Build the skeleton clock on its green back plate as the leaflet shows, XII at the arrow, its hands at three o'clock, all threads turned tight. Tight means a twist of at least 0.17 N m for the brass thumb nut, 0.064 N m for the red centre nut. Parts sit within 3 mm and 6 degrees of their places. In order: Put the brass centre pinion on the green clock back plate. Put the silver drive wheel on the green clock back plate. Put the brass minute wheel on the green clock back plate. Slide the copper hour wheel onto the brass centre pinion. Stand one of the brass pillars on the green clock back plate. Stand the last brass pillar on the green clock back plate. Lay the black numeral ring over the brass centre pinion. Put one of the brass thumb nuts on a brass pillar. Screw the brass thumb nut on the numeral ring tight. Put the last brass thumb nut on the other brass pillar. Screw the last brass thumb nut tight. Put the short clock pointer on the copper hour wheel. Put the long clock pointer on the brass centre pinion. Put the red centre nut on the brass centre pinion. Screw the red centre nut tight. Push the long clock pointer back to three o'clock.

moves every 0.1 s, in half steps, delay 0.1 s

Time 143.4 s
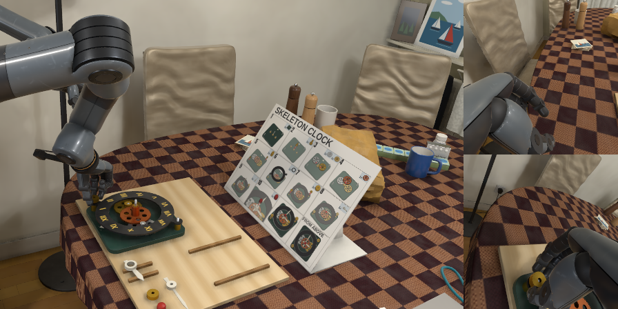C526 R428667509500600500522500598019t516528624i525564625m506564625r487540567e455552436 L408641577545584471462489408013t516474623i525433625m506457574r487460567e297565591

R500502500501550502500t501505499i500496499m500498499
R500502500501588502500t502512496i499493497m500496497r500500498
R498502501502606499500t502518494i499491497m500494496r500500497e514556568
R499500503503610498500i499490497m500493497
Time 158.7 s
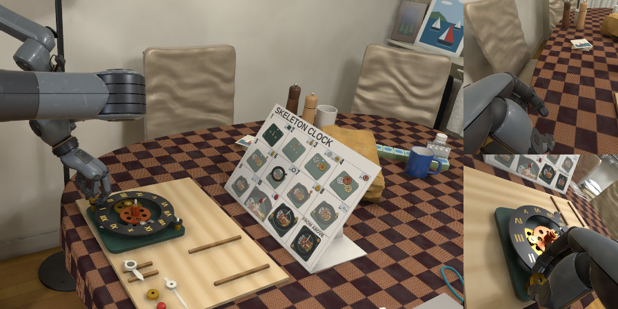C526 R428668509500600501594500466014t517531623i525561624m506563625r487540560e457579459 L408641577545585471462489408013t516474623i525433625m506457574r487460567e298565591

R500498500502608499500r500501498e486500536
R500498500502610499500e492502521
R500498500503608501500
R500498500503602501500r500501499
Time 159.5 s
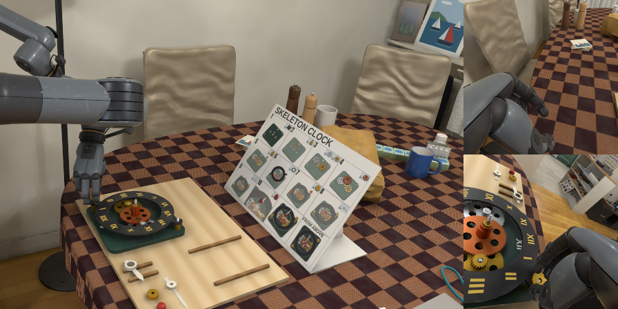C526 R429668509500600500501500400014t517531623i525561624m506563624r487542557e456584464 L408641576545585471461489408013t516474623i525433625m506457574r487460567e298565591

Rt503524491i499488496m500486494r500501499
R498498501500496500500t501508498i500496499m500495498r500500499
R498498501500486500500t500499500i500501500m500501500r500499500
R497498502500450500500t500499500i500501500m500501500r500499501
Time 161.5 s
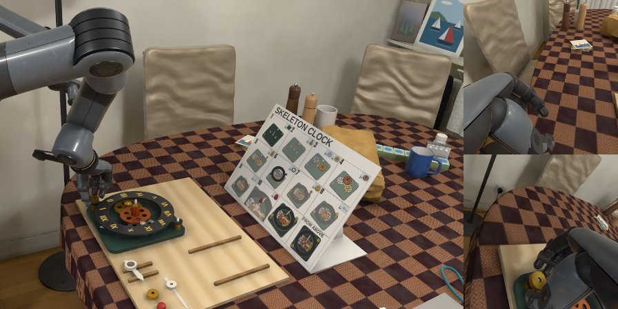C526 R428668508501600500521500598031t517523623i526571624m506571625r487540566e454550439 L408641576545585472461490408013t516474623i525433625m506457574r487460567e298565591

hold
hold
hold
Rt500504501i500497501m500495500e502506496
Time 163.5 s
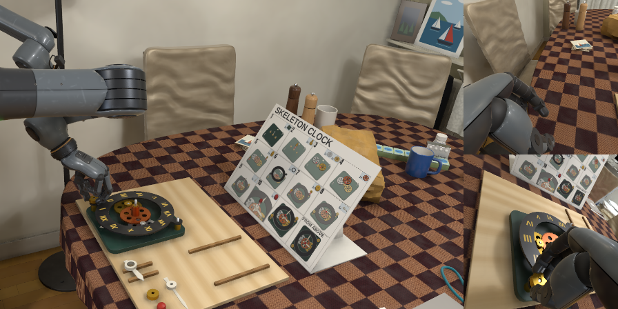C526 R428668509500600500599500487014t513532623i525562624m506563624r487541560e458576457 L408641577545585472462490408013t516474623i525433625m506457574r487460567e298565591

R500500500502608499500e481496555
R500498500502610499500t512532486m500483492r500501498e484488540 Le500504500
R501498502504612500500e494500517
R504498502503612501500t516532486i499483493m500486493r500501499
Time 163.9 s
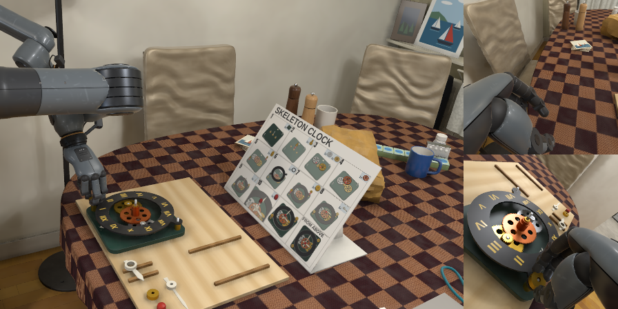C526 R428668509500600500558500419013t509533622i525563624m506561624r487542557e455579467 L408641576545585472461490408013t516474623i525433625m506457574r487460567e298565591

R503498501503604501500
R497498499503564501500i499484494m500482492
R496498500500524500500
Rt516532485
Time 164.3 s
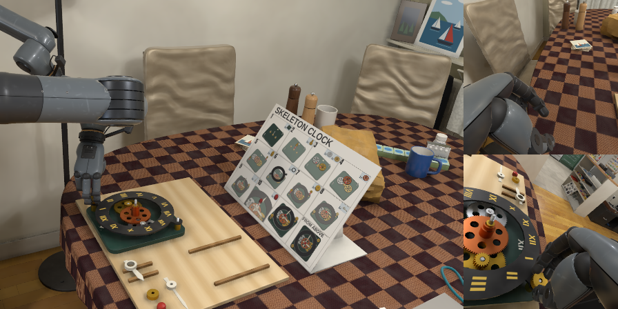C526 R429667509500600500503500400014t511532623i525562624m506563625r486543556e455584464 L408641576545585472461490408013t516474623i525433625m506457574r487460567e298565591

hold
Rt511525490i499487495m500487494
R503500501503500501500t503509498i500495499m500496499
R503500501502490499500t499499500i500499500m500501500
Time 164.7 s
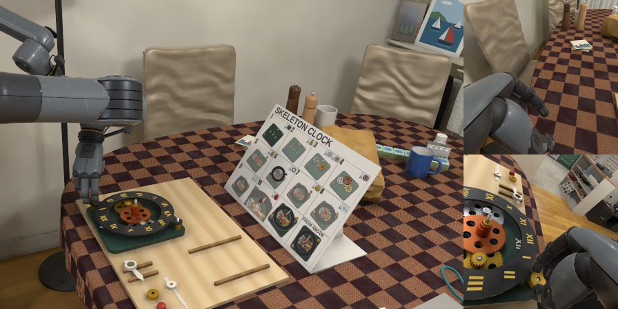C526 R428667509500600499503499400015t513532623i525563625m506562624r486543556e455584465 L408641576545584472461490408013t516474623i525433625m506457574r487460567e297565591

R501500502500458500500t499499500i500501500m500501500
R498500501500422500500t500498500i500501500m500502500
R498500501498406501500t500498500i500502500m500502500
R498500501497404499500t501494500i500504500m500506500r500499502
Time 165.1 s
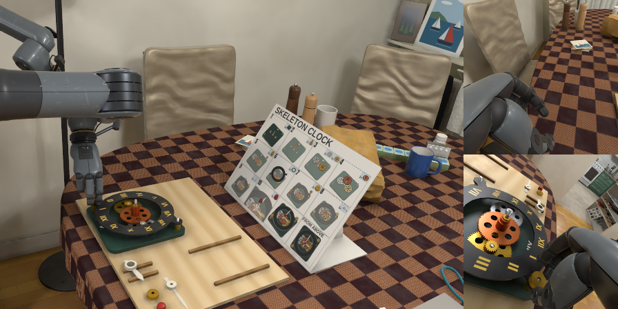C526 R428668509500600500541500409020t512530623i525566625m506565625r486543556e455581466 L408641576545584472461490408013t516474623i525433625m506457574r487460567e297565591

R498500501497402499500t503493500i501506499m500508499r500499505
R500500500498402501500t503495500i500504499r500498506
R502498499498402501500t503498501i500501500m500501500r500498506
R501496497499410498500r500499505
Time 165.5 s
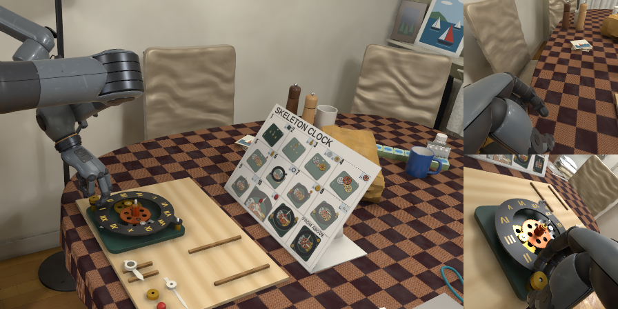C526 R428668510500600500592500460032t515523623i526571624m506573624r487541562e454573467 L408641577545584471461490408013t516474623i525433625m506457574r487460567e297565591

R499496498499444498500
Rt501500500m500499500r500500502
R500500500500498500500
Rr500500501
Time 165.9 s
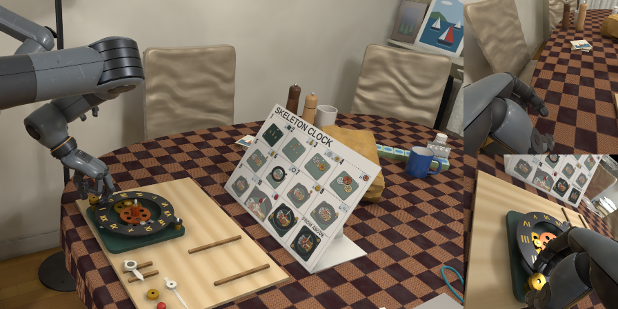C526 R428667509500600500600499494031t516523624i526570625m506571625r487540566e454566464 L408641576545584472461490408013t516474623i525433625m506457574r487460567e297565591

Rt500504500i500496500m500497500
Rt500506500i499494500m500495500
R497502499i499494500m500495500
R497502499500502500500t500505500i499494500m500495500
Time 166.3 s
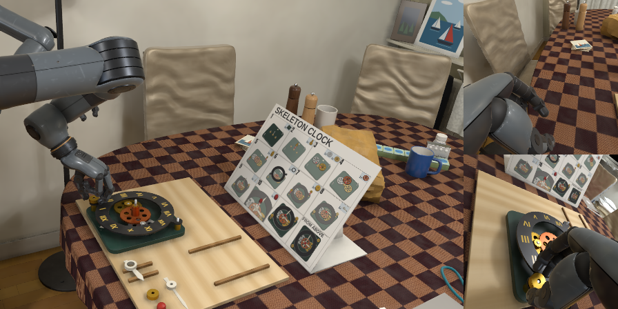C526 R428668509500600500600500494023t517527624i525566625m506567625r487540567e454566464 L408641576545584472461490408013t516474623i525433625m506457574r487460567e297565591

R500500500t500505500i499494500m500495500
Rt500502500i500499500m500499500
R500500500501502502500t501512496i499493497m500495497r500500499
R500500500501504502500t503525491i499487495m500489495r500500497
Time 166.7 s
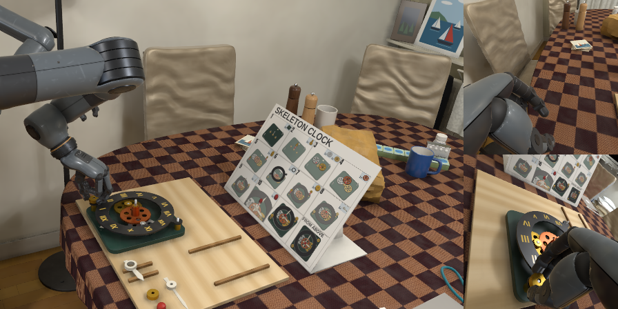C526 R428668509500600500600500493018t517529624i525563625m506565625r487540567e454567464 L408641576545584472461490408013t516474623i525433625m506457574r487460567e297565591

R500500500500512500500t504534485i499482493m500484493
R500500500500538500500t504532485r500500497
R500500500500566500500t505532486i499482494m500484493r500500497
R500500500502580499500t506532486r500500497
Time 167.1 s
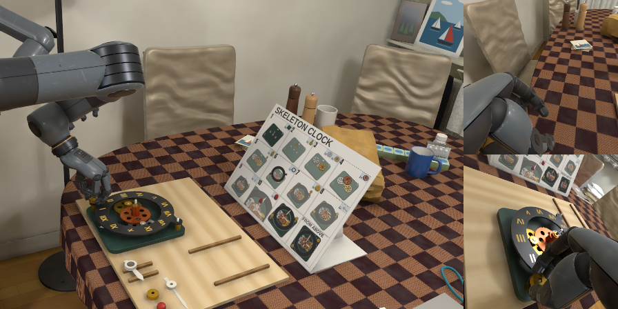C526 R428668510500600500596500473014t514532623i525561624m506564624r487540563e454569465 L408641577545584472462490408013t516474623i525433625m506457574r487460567e297565591

R499500498502582499500t508529488i499485494r500500497
R498500497501582502500t511530487r500500497
R497500495501576502500t514532486i499486494m500482492
R493500492500548500500t517532486m500481491r500501498
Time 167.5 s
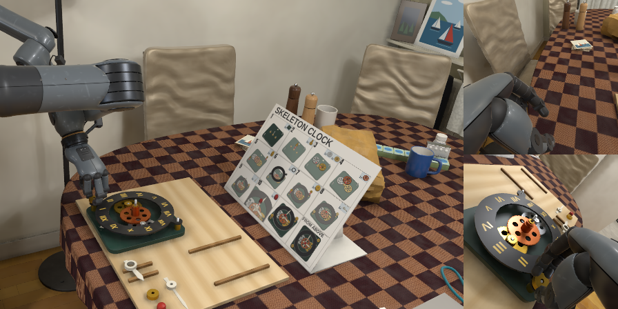C526 R429668510500600500564500423012t507533622i524558623m506565625r487540559e454577468 L408641577545585472462490408013t516474623i525433625m506457574r487460567e297565591

R491500493500520500500t519532486i499488495m500480491r500501498
hold
hold
R489498493t505523491i499493498m500484494r500501499
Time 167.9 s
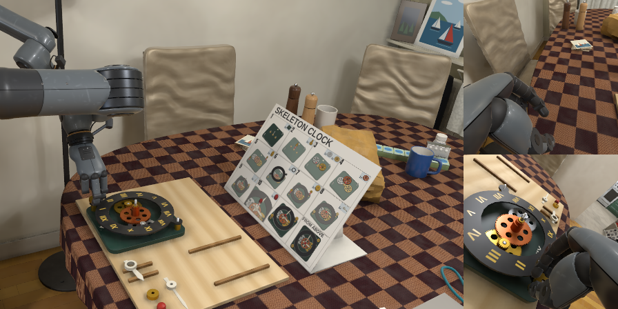C526 R429668510501600500552499415008t520536622i524555623m506566625r487541557e454580467 L408641577545585471462490408013t516474623i525433625m506457574r487460567e297565591

Rt496501500i500499500m500495499r500501500
Rt494491502i500501500m500502500r500500501
Rt494491502i500502500m500502500r500499501
Rt494492502i500503500m500502500
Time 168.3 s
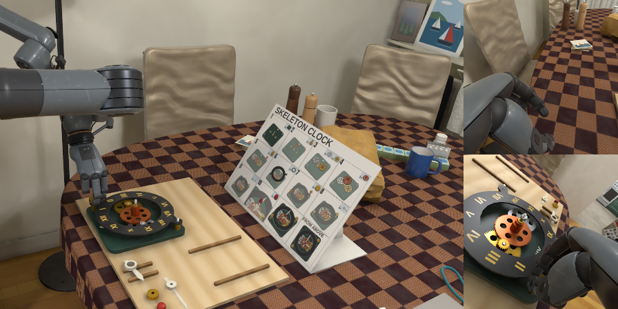C526 R429668510501600500551499414007t523538621i524556623m506566625r487542557e454580467 L408641577545585471461490408013t516474623i525433625m506457574r487460567e298565591

Rt494494501i500503500m500502500
Rt496492500i501508500m500505500r500500501
Rt498488500i501515501m500510499r500499505
Rt500491500i502518501m500508499r500499506
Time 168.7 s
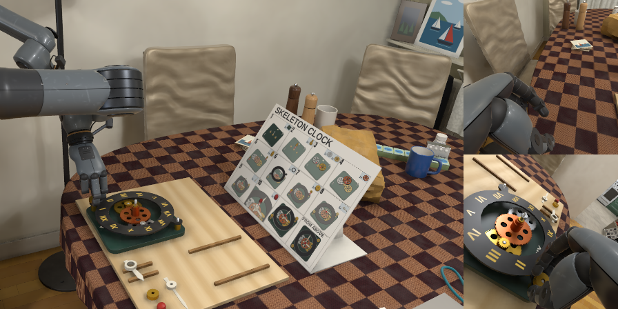C526 R429668510501600500551500414022t517528623i525561623m506571625r487541558e454580467 L408641577545585471462490408013t516474623i525433625m506457574r487460567e297565591

Ri501514501m500502500r500499506
Ri500503500m500497500r500500504
Ri500498500r500500503
Rt500500501i500496500
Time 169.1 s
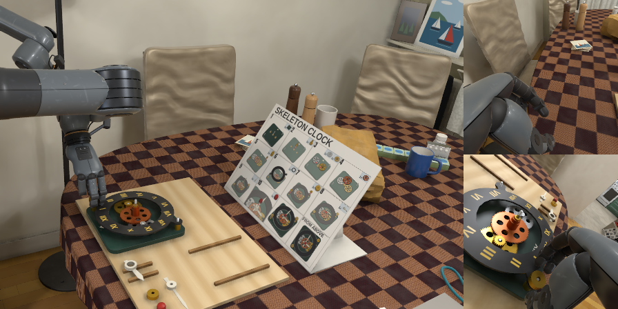C526 R428668509500600500552500414038t517521623i526576624m506575624r487540565e454580467 L408641576545584472461490408013t516474623i525433625m506457574r487460567e297565591

Rm500499500
hold
hold
hold
R500494500
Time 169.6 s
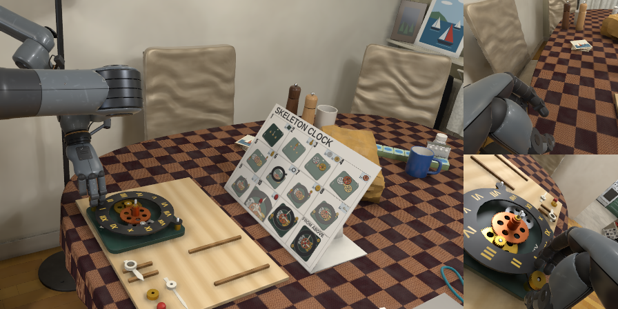C526 R428668509500600500552500414036t517521624i526573624m506573624r487540566e454580467 L408641576545584472461490408013t516474623i525433625m506457574r487460567e297565591

R501486497
R506480490500496500500
R516478479500492500500
R528482460501484502500
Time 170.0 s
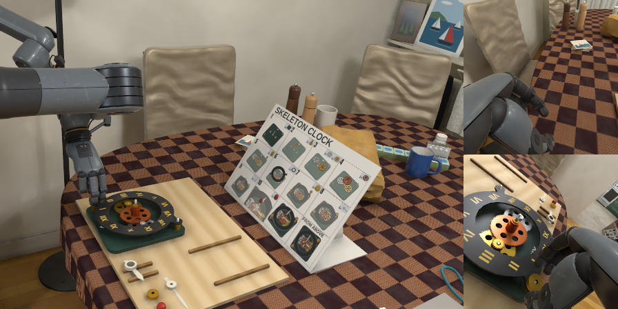C526 R428665509500600500553500415036t517521624i526573624m506573624r487540566e455578466 L408641577545584472461490408013t516474623i525433625m506457574r487460567e297565591

R541490443501478502500
R551498428498474501500
R559506419498470501500
R561508415500468500500e506462404
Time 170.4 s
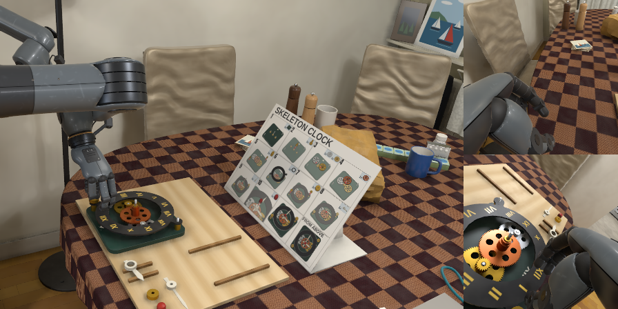C526 R437663497500600500565501424036t517521624i526573624m506573624r487540566e459572452 L408641576545584471461490408013t516474623i525433625m506457574r487460567e297565591

R560508413500468500500
R560508413497468499500
R560510413497468499500
R560510413500468500500
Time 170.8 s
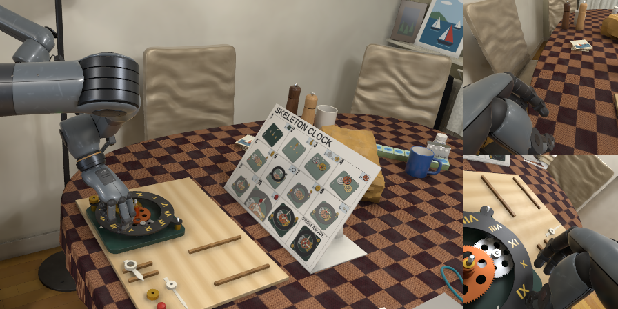C526 R450665479500600501582501442036t517521624i526573624m506573624r487540566e458564430 L408641576545584471461490408013t516474623i525433625m506457574r487460567e298565591

R560510413500468500500
R560510413500466500500
R557510415500468500500
R555512416500470500500
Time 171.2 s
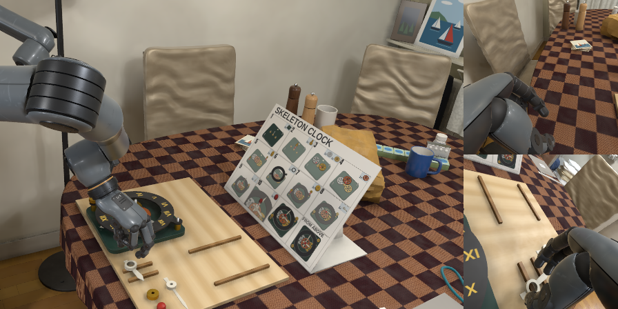C526 R464667461499600501593501464036t517521624i526573624m506573624r487540566e449561402 L408641576545584471461490408013t516474623i525433625m506457574r487460567e297565591

R556512421500470500500
R545514434500476500500
R534514452499482498500
R520512472499490498500
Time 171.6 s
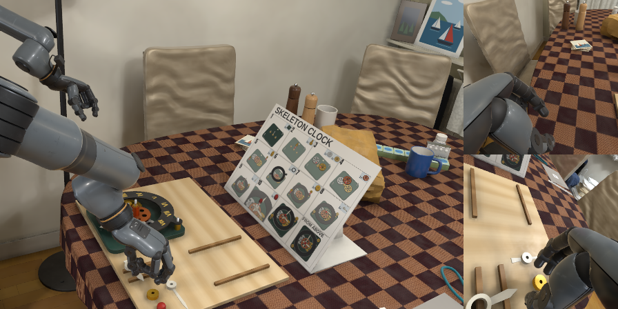C526 R475670445499600501599501485036t517521624i526573624m506573624r487540566e433562384 L408641576545584472461490408013t516474623i525433625m506457574r487460567e298565591

R509508488500496500500
R502506496
hold
R500500500
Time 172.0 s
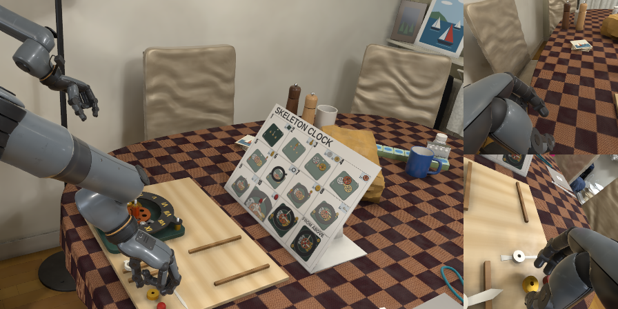C526 R478672441499600501600501490036t517521624i526573624m506573624r487540566e431562382 L408641576545584472461490408013t516474623i525433625m506457574r487460567e298565591

hold
R500500500
R500504500
R500510500
R500518500
R500522500
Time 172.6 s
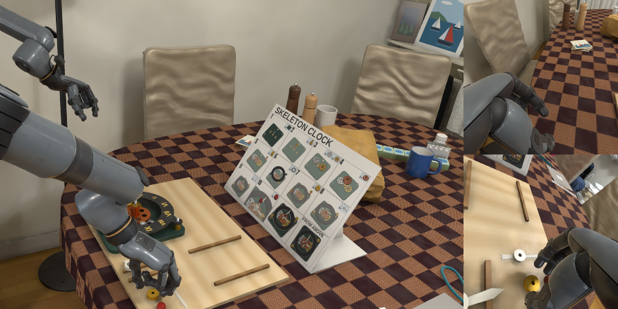C526 R478673441499600501599501490036t517521624i526573624m506573624r487540566e432562383 L408641576545584472461490408013t516474623i525433625m506457574r487460567e298565591

R500516500
R500508500
R500504500
hold
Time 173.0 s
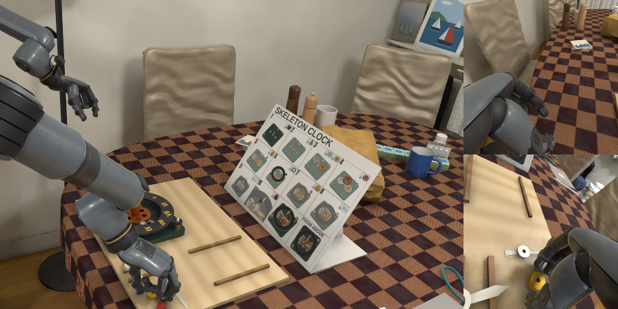C526 R478677441499600501599501490036t517521624i526573624m506573624r487540566e435562385 L408641576545585472462490408013t516474623i525433625m506457574r487460567e298565591

hold
hold
Rt500505499i500496500m500495500
hold
Rt500505500i500496500
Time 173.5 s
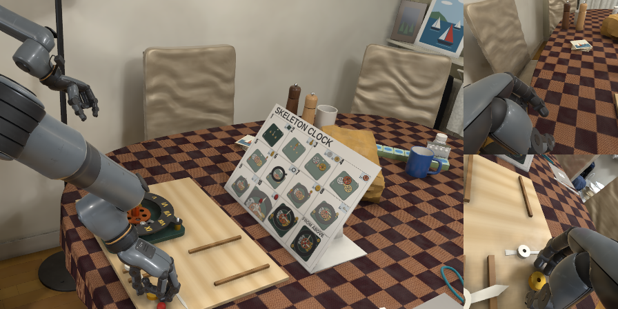C526 R478677441499600501599501490031t517523623i526571624m506571624r487540566e435562386 L408641576545584472461490408013t516474623i525433625m506457574r487460567e298565591

Ri500496500m500495500
Rt500503500i500496500
Rt500504500i500496500m500495500
Rt500504500i500496500m500495500
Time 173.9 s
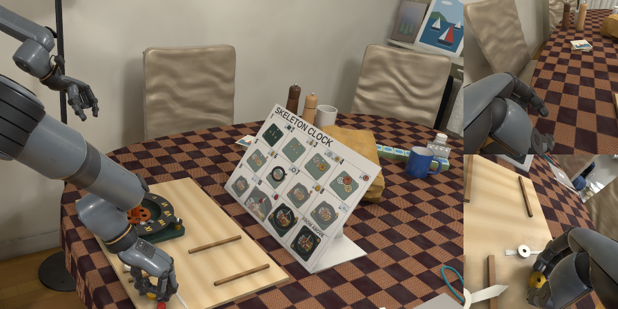C526 R478677441499600501599501490022t517527623i525566624m506565624r487540566e435562386 L408641576545584472461490408013t516474623i525433625m506457574r487460567e298565591

Rt500504500i500496500m500495500
Rt500501500i500501500m500499500
Rt500505499i500499500m500499499r500500499
Rt501508498i500498499m500498498r500500497
Ri500497499
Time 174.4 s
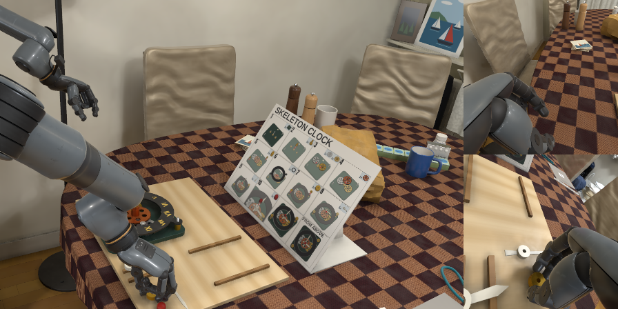C526 R478677441499600501599501490018t517529624i525565625m506563625r487540566e435562386 L408641576545584472461490408013t516474623i525433625m506457574r487460567e298565591

Rt500508498i500495499m500495499r500500497
Rm500495499r500500497
R500498500r500500497
Rt501507498r500500497
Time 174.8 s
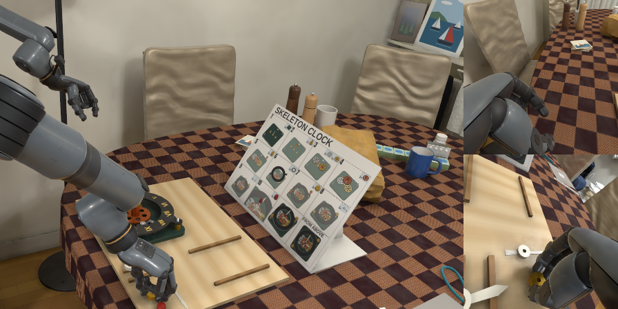C526 R478677441499600501599501490017t517530623i525564625m506563625r487540562e435562386 L408641576545584472461490408013t516474623i525433625m506457574r487460567e298565591

R500494500
R500490500r500501497
R500484504500496500500
R501480513500492500500
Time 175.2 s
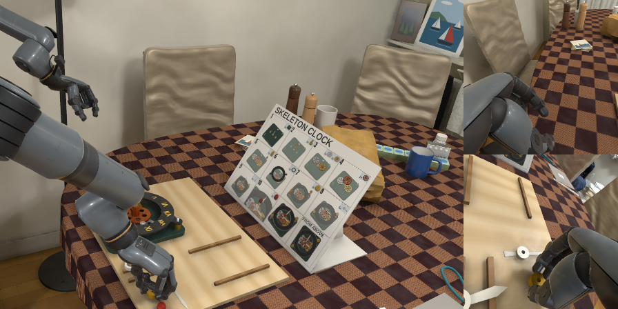C526 R478675441499600501600501490017t517530623i525564625m506562625r487541558e434562385 L408641576545584472461490408013t516474623i525433625m506457574r487460567e298565591

R502478527500486500500r500501499
R504478542500480500500
R506480557500474500500
R505484564500468500500r500501499
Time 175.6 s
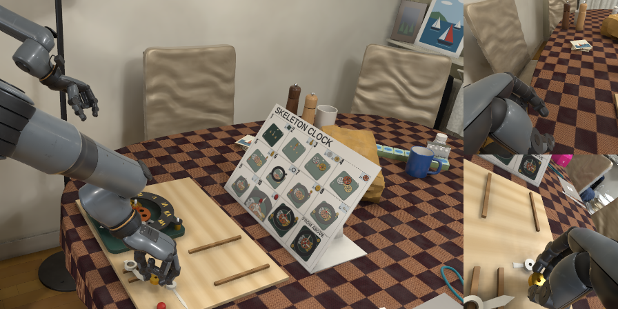C526 R479671448499600501600501503017t517530623i525564625m506562625r487542557e433562384 L408641576545584472461490408013t516474623i525433625m506457574r487460567e298565591

R507486568500464500500
R507488568500464500500
R507488568500466500500
R508486569500466500500
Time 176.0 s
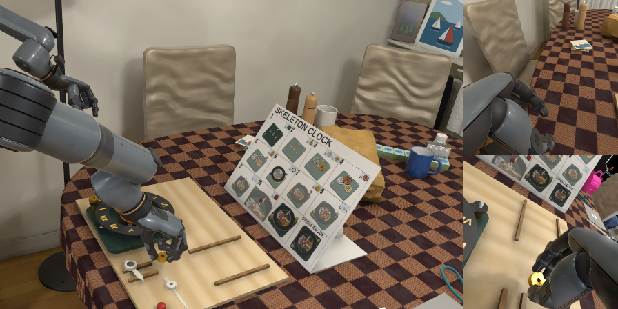C526 R480668462499600500596501529017t517530623i525564625m506562625r486543556e438561389 L408641576545585472462490408013t516474623i525433625m506457574r487460567e298565591

R507486570503466501500
R507486570503464501500
R507486568500464500500
R507484568500466500500
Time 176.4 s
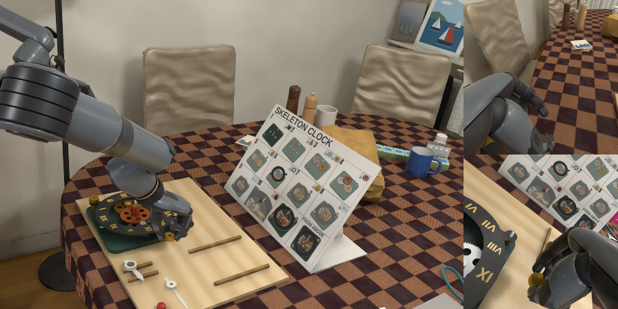C526 R482665478498600501585501553017t517530623i525564625m506562625r486543556e444561396 L408641576545585472462490408013t516474623i525433625m506457574r487460567e298565591

R507486568502466499500
R508490565502466499500
R506494557502470499500
R505498544500478500500
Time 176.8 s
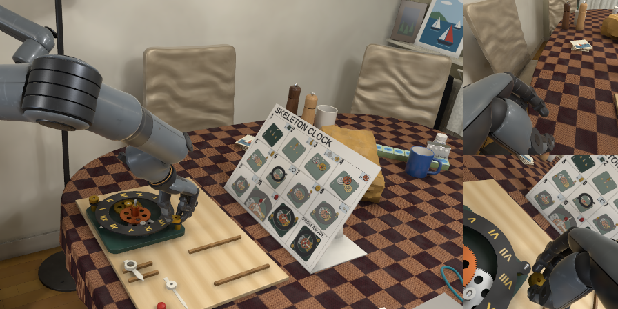C526 R483663492499600501569500572017t517530623i525564625m506562625r486543556e450560405 L408641576545585472462490408013t516474623i525433625m506457574r487460567e298565591

R503504528500484500500
R502506515
R500506504
hold
